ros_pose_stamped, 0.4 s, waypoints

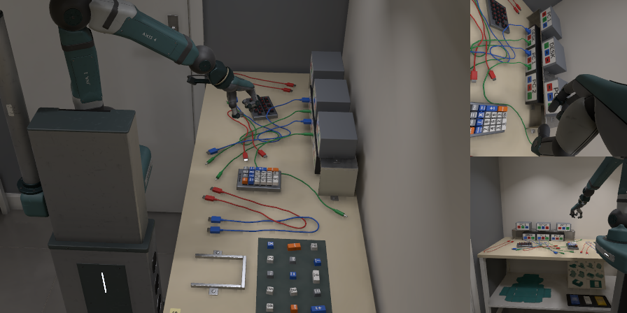R 196 -382 261, -25 -27 -93, 73 -69 0, 13, tips 17 27 107, 17 67 108, 7 43 74. Base. Camera -1231 -417 1184, 80 4 -60, 5 -100 0
pose: {position: {x: 0.1964, y: -0.3825, z: 0.2611}, orientation: {x: 0.902, y: 0.387, z: -0.172, w: 0.077}}
gripper: {position: 0.0134}
thumb: {thumb_x: 0.0172, thumb_y: 0.0267, thumb_z: 0.1066}
index: {index_x: 0.0175, index_y: 0.0668, index_z: 0.1077}
middle: {middle_x: 0.0065, middle_y: 0.0434, middle_z: 0.0739}
base: {forward: 0.0000, left: 0.0000, turn_left: 0.000}

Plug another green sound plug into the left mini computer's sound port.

pose: {position: {x: 0.1125, y: -0.4280, z: 0.2304}, orientation: {x: 0.937, y: 0.292, z: -0.184, w: 0.055}}
thumb: {thumb_x: 0.0176, thumb_y: 0.0275, thumb_z: 0.1064}
middle: {middle_x: 0.0065, middle_y: 0.0434, middle_z: 0.0740}
